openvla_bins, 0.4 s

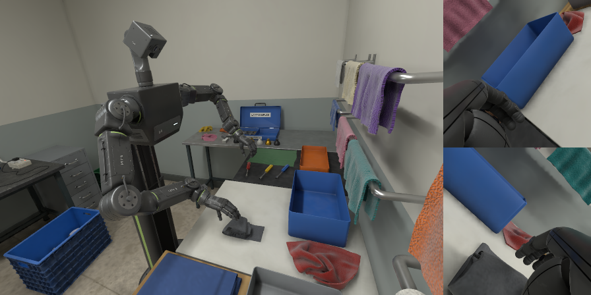R 31 286 843, 47 87 18, 80 -33 -50, 77, tips 12 -6 105, 18 84 105, 3 84 106, -11 85 102, -23 84 88. L 146 43 1126, 22 94 26, -71 -3 70, 36, tips 13 -15 105, 18 -64 105, 4 -64 105, -11 -64 102, -23 -65 92. Base. Camera 1447, -9 -92 -38

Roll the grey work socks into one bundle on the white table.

131 141 133 131 127 130 247 128 128 128 128 128 128 128 128 128 128 128 128 128 128 128 128 128 128 128 128 128 114 128 128 128 128 128 128 128 128 128 128 128 128 128 128 128 128 128 128
